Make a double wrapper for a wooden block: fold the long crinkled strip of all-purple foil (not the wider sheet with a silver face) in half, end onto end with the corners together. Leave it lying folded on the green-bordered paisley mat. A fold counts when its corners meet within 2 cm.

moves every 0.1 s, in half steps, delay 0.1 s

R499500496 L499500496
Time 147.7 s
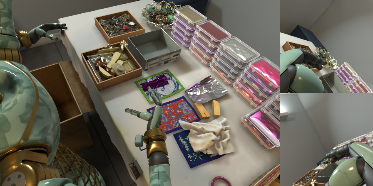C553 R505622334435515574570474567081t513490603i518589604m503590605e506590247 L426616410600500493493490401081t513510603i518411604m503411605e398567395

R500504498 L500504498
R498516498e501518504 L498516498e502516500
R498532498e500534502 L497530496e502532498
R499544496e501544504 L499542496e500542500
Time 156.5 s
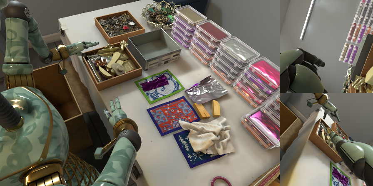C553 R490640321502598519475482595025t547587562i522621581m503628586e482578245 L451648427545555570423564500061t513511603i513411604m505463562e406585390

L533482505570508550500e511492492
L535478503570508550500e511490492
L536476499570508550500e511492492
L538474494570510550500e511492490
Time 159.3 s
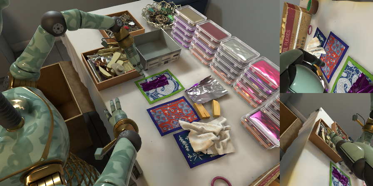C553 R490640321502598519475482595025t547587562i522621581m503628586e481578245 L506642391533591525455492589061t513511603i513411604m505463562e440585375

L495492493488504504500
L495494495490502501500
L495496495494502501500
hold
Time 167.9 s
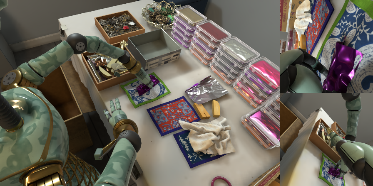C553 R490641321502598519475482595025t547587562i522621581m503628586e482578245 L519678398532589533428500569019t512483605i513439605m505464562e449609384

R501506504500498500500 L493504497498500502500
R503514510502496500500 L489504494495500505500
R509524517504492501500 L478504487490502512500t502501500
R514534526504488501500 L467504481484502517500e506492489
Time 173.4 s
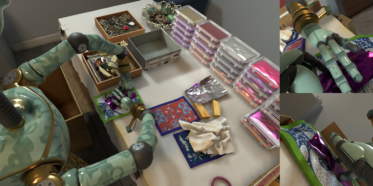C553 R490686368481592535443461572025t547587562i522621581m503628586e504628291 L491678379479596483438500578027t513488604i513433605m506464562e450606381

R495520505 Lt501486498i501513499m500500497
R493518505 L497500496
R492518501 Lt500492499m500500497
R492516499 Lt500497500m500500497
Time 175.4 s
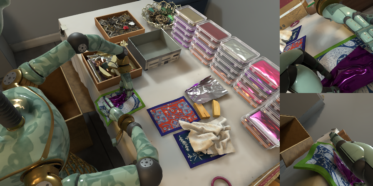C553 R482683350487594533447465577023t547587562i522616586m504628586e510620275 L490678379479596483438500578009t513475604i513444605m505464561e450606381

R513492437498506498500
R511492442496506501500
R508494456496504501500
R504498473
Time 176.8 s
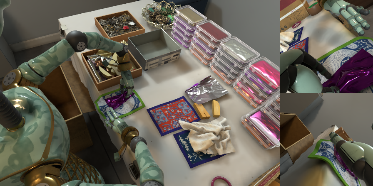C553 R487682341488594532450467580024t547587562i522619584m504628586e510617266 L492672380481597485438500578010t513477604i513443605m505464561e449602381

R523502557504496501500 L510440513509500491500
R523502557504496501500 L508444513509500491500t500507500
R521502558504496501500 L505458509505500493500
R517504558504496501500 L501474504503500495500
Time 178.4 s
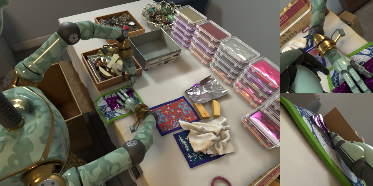C553 R495691372482591536445460574025t547587562i522620582m504629586e500636296 L495658384488599492438499578026t512487604i513434605m505464562e446595379

R500482500498504498500i501501498
R503474504500506498500i501501497
R511478508500510500500i500500499
R518486515500514500500
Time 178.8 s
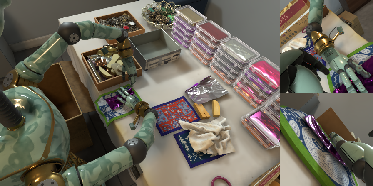C553 R497687374484592536449461576024t547587562i523619584m504628586e501632296 L495658384488599491438499578026t512487604i513434605m505464562e446595379

R517500518500514500500i499500500
R512514512500510500500i500500499
R503518506i500503496
R498516500
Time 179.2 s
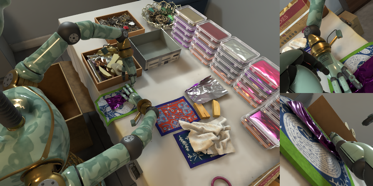C553 R500690378486592537454461580023t547587562i522617586m504628586e497636300 L495658384488599491438499578026t512487604i513434605m505464562e446595379

R497512496
R495510495i500503496
R495504495i500501499
R495498495i501500498
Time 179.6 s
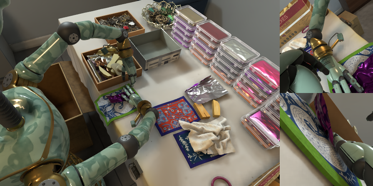C553 R500691378486592538455460580025t547587562i522620582m503629586e495638301 L495658384488599492438499578026t512487604i513434605m505464562e446595379

R495484493i501501497
R496472488497500496500i501501497
R498466476497500496500i500500499
R498466460498498498500
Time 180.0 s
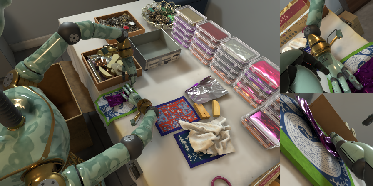C553 R500687377488592536454462580024t547587562i522619583m503628586e500632297 L495658384488599491438500578026t512487604i513434605m505464562e446595379

R497470440498496498500i500500499
R494478422496494499500i500500499
R489484415496494499500i500500499
R484486418496496499500i500503496
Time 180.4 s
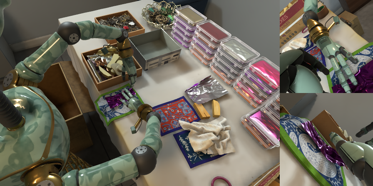C553 R500682361488593534451465580023t547587562i522616586m503628586e508622283 L495658384488599491438499578026t512487604i513434605m505464562e446595379

R470492420
R458500423
R455504426498500500500
R455504430496500499500
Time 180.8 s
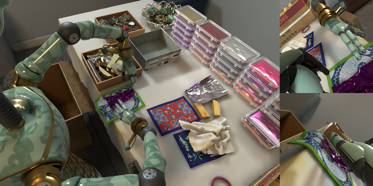C553 R492681345489594533450466580024t547587562i522618585m503628586e510618267 L495658384488599491438499578026t512487604i513434605m505464562e446595379

R463504445
R474504463
R485502482
hold
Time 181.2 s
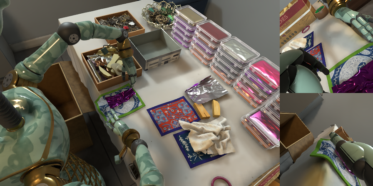C553 R487681336489594531450467580024t547587562i522618585m503628586e510617261 L495658384488599491438499578026t512487604i513434605m505464562e446595379

R498500498500500500500
hold
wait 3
L495500497
hold
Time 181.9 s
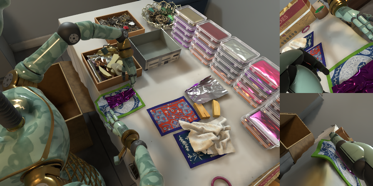C553 R487681336489594531450467580024t547587562i522618584m503628586e510617260 L495658384488599492438499578026t512487604i513434605m505464562e446595379

L495500497
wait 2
L502502502501502496500
L511504506503504493500
L522508511506506489500
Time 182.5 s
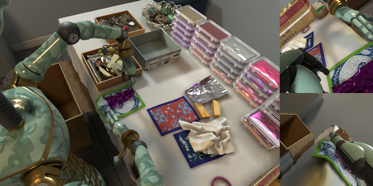C553 R487681336489594531450467580024t547587562i522618584m503628586e510617260 L495659384490599492439500579026t512487604i513434605m505464562e446596380

L531510516512510484500
L537512519513510480500
L537512519513510480500
L535512517511510480500
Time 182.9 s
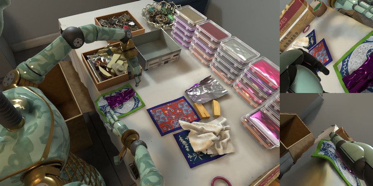C553 R487681336489594531450467580024t547587562i522619584m503628586e510617260 L504661389502600501444500583026t513487604i513434605m505464562e449603381

L533512517511510480500
L524508513510508484500
L513506506507506491500
hold
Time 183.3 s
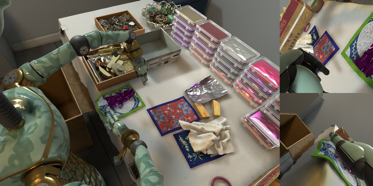C553 R487681336489594531450467580024t547587562i522619584m503628586e510617260 L511663393514599508450501587026t513487604i513434605m505464562e452611381

Ri500500499
hold
hold
Ri500500499
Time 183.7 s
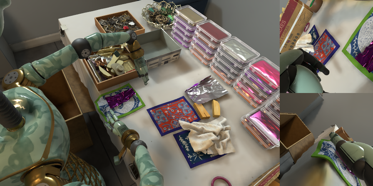C553 R487681336489594531450467580023t547587562i522617586m503628586e510617260 L512663393515599508451500587026t513487604i513434605m505464562e452612381

Ri501504496
L491500495
hold
Ri500502497
Ri500500499
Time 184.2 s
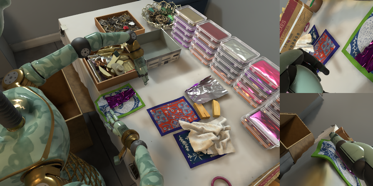C553 R487681336489594531450467580024t547587562i523620583m503628586e510617260 L512663393515599508451500587026t513487604i513434605m505464562e452611381

hold
R500500500i500500499
R507500503i500500499
R515500508502502502500i500503496
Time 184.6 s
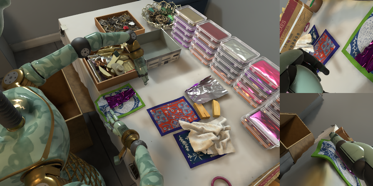C553 R487681336489594531450467580023t547587562i522617586m503628586e510617261 L512663393515599508451500587026t513487604i513434605m505464562e452611381

R528502514505504503500
R541504520507504503500e502516516
R546504523507504503500e503522518
R547504527509506503500e503530518
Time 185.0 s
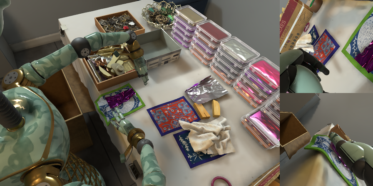C553 R495682340487593535453463580023t547587562i522618585m503628586e510620263 L512663393515599508451500587026t513487604i513434605m505464562e452611381

R545506528509508503500e502526524
R541506528509510505500e500530524
R537506529509512503500
R532506526509512503500
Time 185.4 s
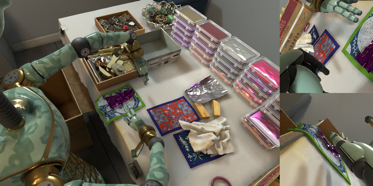C553 R505683347486590542460457581024t547587562i522618585m503628586e510626267 L512663393515599508451500587026t513487604i513434605m505464562e452611381

R523504521507508503500
R514502512504504501500
R505502505
hold
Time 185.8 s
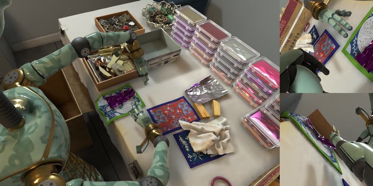C553 R510684351487588546464453581024t547587562i522618584m503628586e510629269 L512663393515599508451500587026t513487604i513434605m505464562e452611381

hold
hold
R498498498500502500500
R497498496 L491500493t500499500i500501500
R493496491498498498500 L486502490498500502500
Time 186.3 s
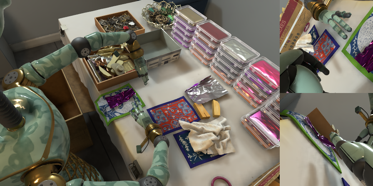C553 R510684351487588546465453581024t547587562i522618584m503628586e510629269 L512663393515599508451500587026t513487604i513434605m505464562e451610381

R486494486497496496500 L479504483495500507500t500496500i500504500
R476490475495494497500 L466506475492500515500t501492499i501507499
R469486466491492497500 L455510468489500522500t500497500i500503500
R464486461489490496500 L450512463485500524500t500496500i500505500
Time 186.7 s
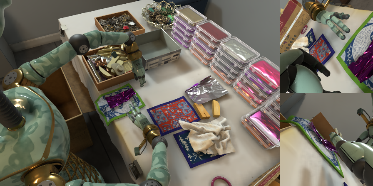C553 R505682346488590542460457581024t547587562i522618584m503628586e510625265 L505665388504600502451500587017t513482604i513440605m505464562e450606381

R466486463491490495500 L450514463485500524500t501486497i501514497m500500498
R474490472493492497500 L455518468487500522500t500499500i500501500m500500501
R483494482496494499500 L464520475489500520500t501490498i501509498m500500499
R491496491 L473522482492500515500t499505502i499494502m500500501
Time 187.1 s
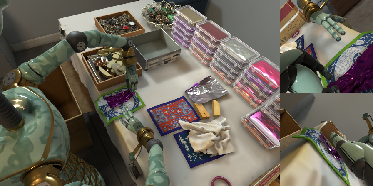C553 R500680340488592536454462581024t547587562i522619584m503628586e510619261 L496669381487599492451501587007t513475603i514446604m505464562e450605381

L480524487494500511500e510522497
L485522492i499494501e514522496
Ri500500499 L491520495498500502500e508522499
L493518497t500501500
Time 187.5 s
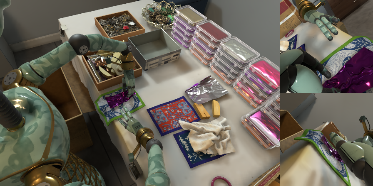C553 R500680339488592536454462581024t547587562i522618584m503628586e510619261 L493674380482598489451501587013t513479605i513442605m505464562e451607380

R498500500 L496516499
Ri501503496 L496514499
L495514497
L495510497
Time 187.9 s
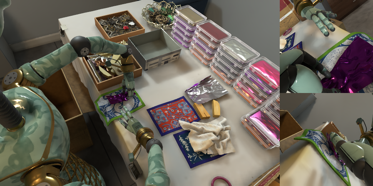C553 R500680340488592536454462581023t547587562i522618585m503628586e510619261 L493677380482598489451501587014t513479605i513442605m505464562e452609381

Ri500503496 L498506498
hold
hold
hold
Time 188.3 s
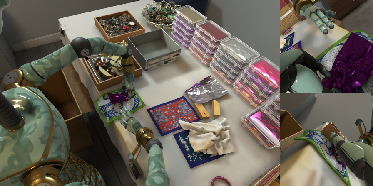C553 R500680340488592536454462581024t547587562i522618584m503628586e510619261 L493678380482598489451500587014t513479605i513442605m505464562e452610381

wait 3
L496500499
hold
Lt499501499
hold
hold
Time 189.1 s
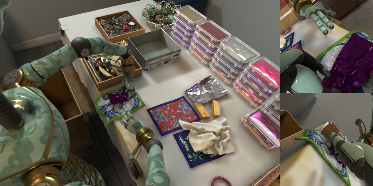C553 R500680340488592536454462581024t547587562i522618584m503628586e510619261 L493678380482598489451501587014t513480604i513442605m505464562e452610381

hold
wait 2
Lt499502501i499497500
Lt499503501i499496500
hold
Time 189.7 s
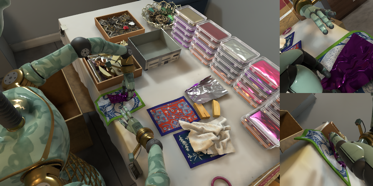C553 R500680340488592536454462581024t547587562i522619584m503628586e510619261 L493678380482598489451501587016t512481604i512440605m505464562e452610381

L495502497t500507500i500494500
Li500497500
Lt500507500
Ri500500499 Lt500506500
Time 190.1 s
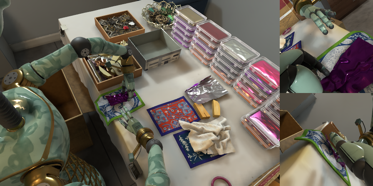C553 R500680339488592536454462581024t547587562i522619584m503628586e510619261 L493678380482598489451500587023t513485604i512436605m505464562e452610381

Lt499508500i500497500
Lt500508500i501496500
Ri500503496
hold
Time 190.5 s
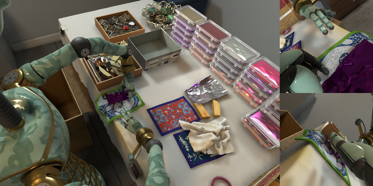C553 R500680340488592536454462581023t547587562i522617586m503628586e510619261 L493678380482598489451500587031t513492604i513433605m505464562e452610381

Lt500505500i500497500
Li499498500
Lt499506500i499497500
Li500497500
Lt499503500
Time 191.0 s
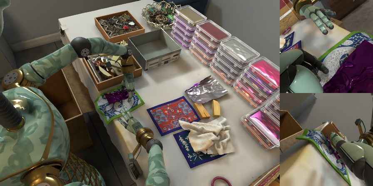C553 R500680340488592536454462581024t547587562i522618585m503628586e510619261 L493678380482598489451500587037t513496604i513430605m505464562e452610381

hold
Lt499500500
Lt500495500i500505500
Lt500489500i500511499m500500498
L496498499t501483499i501516498m500500497
L496494499t501486499i501511499
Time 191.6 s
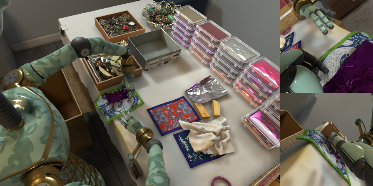C553 R500680340488592536454462581024t547587562i522618585m503628586e510619261 L493678380482598489451500587029t513492604i513436605m505464561e452610381

L498486498t500505500i500490501m500500502
L496478499t499505501i499489502
L494474501t499508501i499489501
L494474503t500499500i499500500
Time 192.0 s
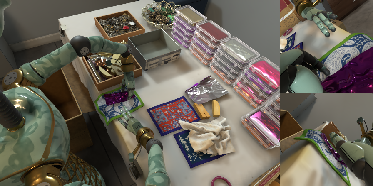C553 R500680340488592536454462581024t547587562i522618584m503628586e510619261 L493675380482598489451500587028t513489605i513432606m505464562e451607380

L495480507502500498500t500495499i500505499
L496488511t501487498i501513498m500500498
L496494511501500496500t500495500i500505500m500499500
L494498511t500497501i500504501m500500501
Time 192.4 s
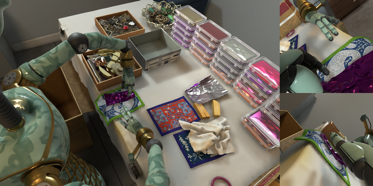C553 R500680340488592536454462581024t547587562i522618584m503628586e510619261 L493671382483598490451500587018t513482604i513440604m505463561e450606381

L493498509502500498500t500499501i500502501m500500501
L495500505t499500500i500501500
L496500501502500498500t500490498i501510498m500500499
Lt500498500i500502500m500500501
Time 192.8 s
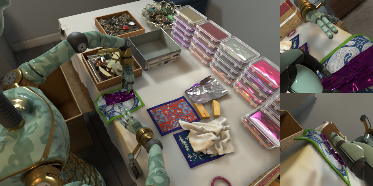C553 R500680340488592536454462581024t547587562i522619584m503628586e510619261 L492671384485598491451501587016t513481604i513441605m505463562e449606382

Lt501493498i501507498m500500499
Lt500503501i499497501m500500501
hold
Li499496501
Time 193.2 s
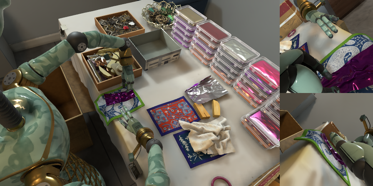C553 R500680340488592536454462581024t547587562i522619584m503628586e510619261 L493671385485599491451501587011t513478604i513444605m505464563e449606382

Ri500500499
L498500498
hold
Ri501503496
hold
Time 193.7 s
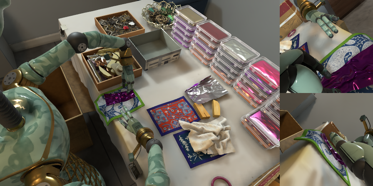C553 R500680340488592536454462581023t547587562i522618585m503628586e510619261 L493671385485599491451501587013t513479605i513443605m505463563e449606382

hold
L499500494500504500500
L503502491500510500500
L506504487502518498500
L508508483502522498500
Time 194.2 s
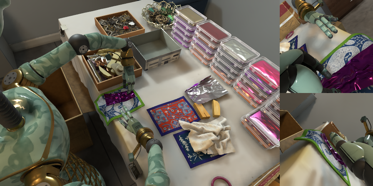C553 R500680340488592536454462581024t547587562i522618585m503628586e510619261 L494671383485599493458500591013t513479605i513443605m505463563e451609381

L506510483500520498500
L502512488500514498500
L497514492
L495514495500502500500
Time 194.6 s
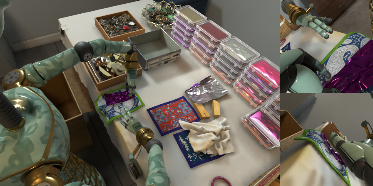C553 R500680340488592536454462581024t547587562i522618585m503628586e510619261 L496674381485599494468501595013t513479605i513443605m505463563e454615380

L493514497
L493514497
L493514497
L495512497
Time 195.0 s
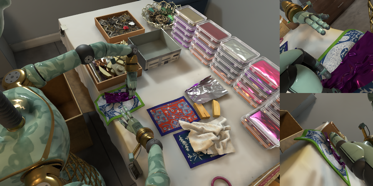C553 R500680340488592536454462581024t547587562i522618584m503628586e510619261 L496677381485599494468501595013t513479605i513443605m505463563e454618380

L493510497
L493506495
hold
L493508497i500499500
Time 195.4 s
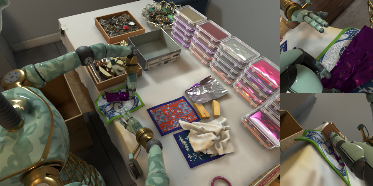C553 R500680339488592536454462581024t547587562i522618584m503628586e510619261 L496678381485599495468500595014t513480605i513443605m505463563e454619380

Lt500499500
Ri500502497
Lt500499499
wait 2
L493506497i500498500
L496500499500500500500t500498500i500502500m500500499
Lt500494499i500506499m500500498
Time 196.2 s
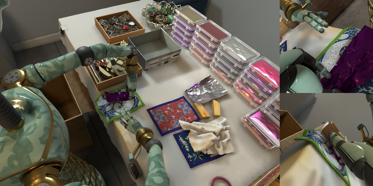C553 R500680340488592536454462581024t547587562i522618584m503628586e510619261 L496678382485599495468500595014t513479604i513443605m505463563e454619380

Lt500491498i501510497m500500497
Lt500491498i501509497m500500497
Li501506499m500500497
Lm500500497
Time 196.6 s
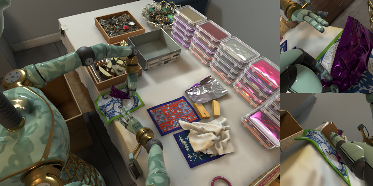C553 R500680340488592536454462581024t547587562i522618584m503628586e510619261 L496678382485599495468500595000t513471602i514452603m505463559e454619380

Lt500498500i500502500
Lt500500501i500499500
Lt500506502i499493502m500500502
Lt500511502i499487502m500499503
